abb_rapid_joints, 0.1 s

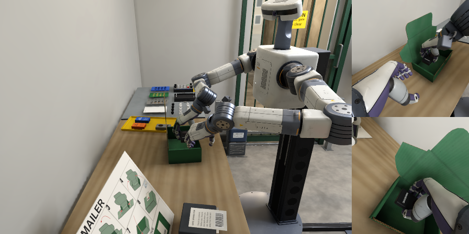R joints 69 2 -82 92 32 -94 84, 533 109 960, 0 0 -100, 100 -2 0, 43, tips 15 16 124, 21 74 125, 4 74 125, -13 74 121, -27 70 109. L joints 66 79 -70 107 112 -52 -4, 486 290 1033, -20 -37 -91, -87 49 -1, 54, tips 15 -12 124, 21 -82 126, 4 -82 126, -13 -82 121, -28 -84 109. Torso joints 743. Base. Camera 660 1113 1528, -8 -91 -42, -99 10 -3
T_ROB_R: MoveAbsJ [69.1,2.5,-82.3,91.6,32.0,-94.2,84.1], vmax, fine, tool0;
T_ROB_R: g_MoveTo 43.1;
T_ROB_R: Set_thumb [15.4,16.0,124.2];
T_ROB_R: Set_index [21.2,74.0,125.4];
T_ROB_R: Set_middle [4.3,74.2,125.4];
T_ROB_R: Set_ring [-12.6,74.0,121.2];
T_ROB_R: Set_little [-27.0,70.0,109.4];
T_ROB_L: MoveAbsJ [66.1,79.1,-69.9,107.3,111.8,-51.8,-3.7], vmax, fine, tool0;
T_ROB_L: g_MoveTo 54.3;
T_ROB_L: Set_thumb [14.9,-12.2,124.4];
T_ROB_L: Set_index [21.1,-81.6,125.8];
T_ROB_L: Set_middle [4.0,-81.5,125.6];
T_ROB_L: Set_ring [-12.7,-81.8,121.4];
T_ROB_L: Set_little [-27.6,-84.0,109.5];
Set_torso [742.7];
Set_base [0.0,0.0,0.0];

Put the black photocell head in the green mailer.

T_ROB_R: MoveAbsJ [67.5,2.7,-83.4,90.8,30.4,-92.5,84.5], vmax, fine, tool0;
T_ROB_R: g_MoveTo 28.2;
T_ROB_R: Set_thumb [16.3,33.1,121.4];
T_ROB_R: Set_index [21.0,63.8,123.5];
T_ROB_R: Set_middle [4.4,69.2,124.3];
T_ROB_R: Set_ring [-12.6,71.8,120.7];
T_ROB_R: Set_little [-27.1,69.9,109.4];
T_ROB_L: MoveAbsJ [66.1,79.1,-69.9,107.3,111.7,-51.8,-3.5], vmax, fine, tool0;
T_ROB_L: g_MoveTo 54.5;
T_ROB_L: Set_thumb [15.0,-11.8,124.7];
T_ROB_L: Set_index [21.0,-81.9,125.7];
T_ROB_L: Set_middle [4.0,-81.7,125.7];
T_ROB_L: Set_ring [-12.7,-82.0,121.4];
T_ROB_L: Set_little [-27.7,-83.2,109.2];
Set_base [-0.1,0.0,0.0];
